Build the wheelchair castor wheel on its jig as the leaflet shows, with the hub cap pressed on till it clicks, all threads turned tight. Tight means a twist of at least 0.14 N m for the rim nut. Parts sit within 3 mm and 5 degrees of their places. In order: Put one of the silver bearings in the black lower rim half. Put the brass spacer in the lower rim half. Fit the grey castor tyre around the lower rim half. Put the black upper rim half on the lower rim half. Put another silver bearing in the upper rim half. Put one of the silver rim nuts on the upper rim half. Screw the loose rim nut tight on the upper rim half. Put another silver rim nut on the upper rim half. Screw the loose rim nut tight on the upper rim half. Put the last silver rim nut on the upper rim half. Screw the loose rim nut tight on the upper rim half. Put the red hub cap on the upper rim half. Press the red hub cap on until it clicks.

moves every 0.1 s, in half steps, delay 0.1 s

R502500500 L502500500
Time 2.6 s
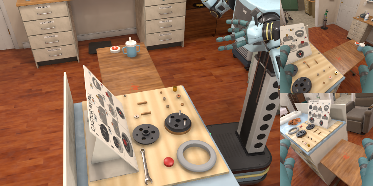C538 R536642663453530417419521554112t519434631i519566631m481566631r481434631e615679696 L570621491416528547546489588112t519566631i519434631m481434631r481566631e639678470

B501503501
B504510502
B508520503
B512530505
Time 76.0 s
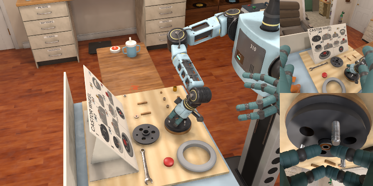C538 R524719484459585534445507416011t519486609i519513609m481504609r481493609e531650537 L562621400412528538536489593112t519566631i519434631m481434631r481566631e633678386

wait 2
R502500502
R502496502500502500500
R502494504498512502500
R504492504496526502500
R506494506496536504500e505500484
R506496506498542502500e506492476
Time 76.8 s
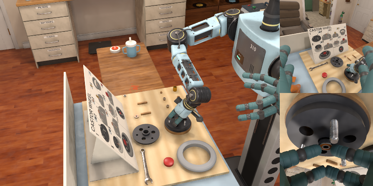C538 R524718485461585536440506420011t519486609i519513609m481504609r481493609e531650537 L562621400412528538536489593112t519566631i519434631m481434631r481566631e633678386

R506498506500546502500e506482472
R506498506500544500500e506484472
R504500504500530500500
R502502504500516500500
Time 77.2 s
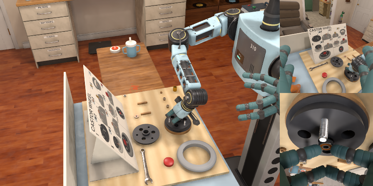C538 R525718485470585545422505438011t519486609i519513609m481504609r481493609e532648533 L562621400412528538536489593112t519566631i519434631m481434631r481566631e633678386

hold
R502502504
hold
R502500502
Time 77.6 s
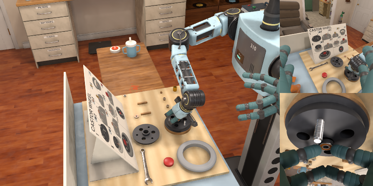C538 R525718486474584547417505444011t519486609i519513609m481504609r481493609e532648533 L562621400412528538536489593112t519566631i519434631m481434631r481566631e633678387

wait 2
R502500502i500490494
hold
R502502502
hold
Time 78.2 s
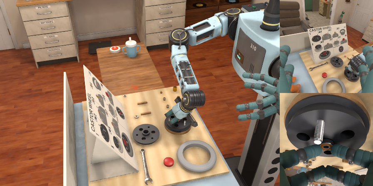C538 R525718486474584547417505444011t519486609i519514609m481504609r481493609e532648533 L562621400412528538536489593112t519566631i519434631m481434631r481566631e633678387

R502502502
R502504502t500505496i500492495m500494495r500506495
Rt500504497i500493496m500495496r500505496
Ri500492495m500494495r500506496
R502504502t500505497m500493495r500507495
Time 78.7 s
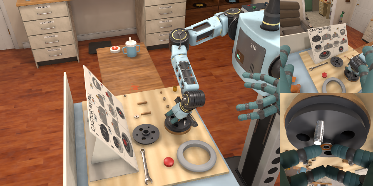C538 R525719486474585546417505444011t519486608i519513609m481504609r481493608e532648533 L562621400412528538536489593112t519566631i519434631m481434631r481566631e633678387

Rt500506496i500491494m500492493r500508494
Ri500490493m500491493r500509493
hold
hold
R500504502
hold
hold
R498504502
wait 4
R498504504
hold
R498504506
hold
hold
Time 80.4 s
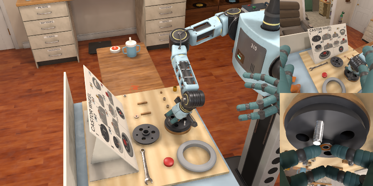C538 R525719486474585546418505444011t519486608i519513609m481504609r481493608e532648533 L562621400412528538536489593112t519566631i519434631m481434631r481566631e633678387

hold
R495504508
hold
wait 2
R496504506500496502500
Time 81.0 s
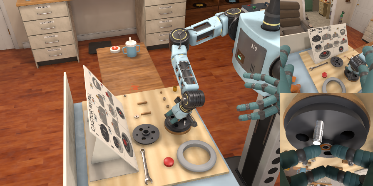C538 R525719486474585546418505444011t519486608i519513608m481504609r481493608e532648533 L562621399412527538536489593112t519566631i519434631m481434631r481566631e633678387

R496504504500490502500
R498504504502486502500
R498504502502484502500
R498504502502484500500
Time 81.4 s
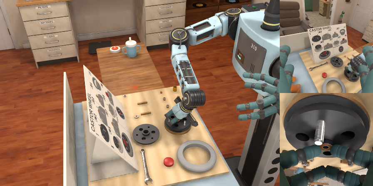C538 R524719486471585544421505439011t519486608i519513608m481504609r481493608e532648533 L562621400412528538536489593112t519566631i519434631m481434631r481566631e633678387

R498504502500484500500
R498504502500484500500
R498504502500484500500e498490498
R498504502500484500500
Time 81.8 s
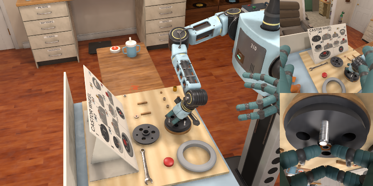C538 R524719485467585541427505432011t519486608i519513609m481504609r481493608e532647534 L562621400412528538536489592112t519566631i519434631m481434631r481566631e633678387

R498504502502484500500
R496504502502484502500
R496504502502486502500
R498504504500490502500
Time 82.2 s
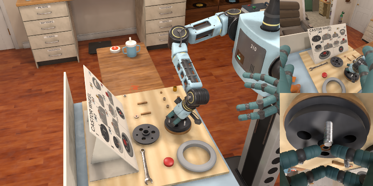C538 R524719485464585539433505426011t519486608i519513609m481504609r481493608e531645534 L562621400412528538536489593112t519566631i519434631m481434631r481566631e633678386

hold
hold
hold
hold
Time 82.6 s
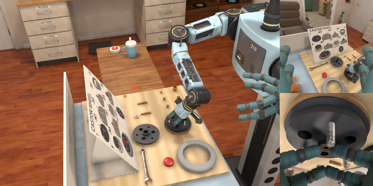C538 R524719485462585537436505423011t519486608i519513609m481504609r481493608e531645534 L562621400412528538536489593112t519566631i519434631m481434631r481566631e633678386

R498504504502502500500
R498504504502506500500
R500504504500508500500
R500506504500510500500
R502506504500510502500
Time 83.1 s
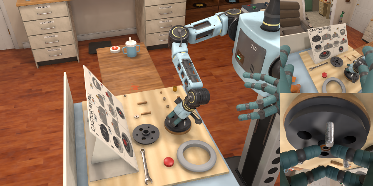C538 R524719485463585538434505425011t519486608i519513608m481504609r481493608e531645534 L562621400412528538536489593112t519566631i519434631m481434631r481566631e633678386

R502506504500512502500
R502506504500512502500
R502506504502510500500
hold
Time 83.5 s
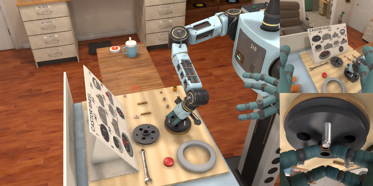C538 R524719485466585541429505430011t519486608i519513608m481504609r481493608e532646533 L562621400412528538536489593112t519566631i519434631m481434631r481566631e633678386

R502506504500504500500
hold
hold
hold
